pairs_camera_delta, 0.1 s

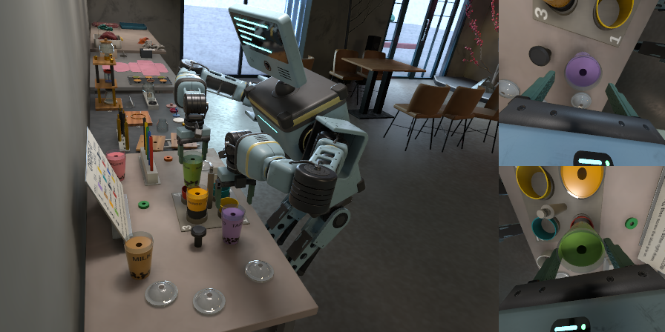R -208 -28 1315, -11 89 45, -85 15 -50, 79. L -49 115 1147, -10 88 46, 93 -9 37, 96. Base. Camera 784, 10 -88 -46

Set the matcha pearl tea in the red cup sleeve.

R: position x=-2 y=+10 z=+5 grip=-5 | L: position x=-1 y=+7 z=+7 | base forward=+0 left=+0 turn_left=+0.0
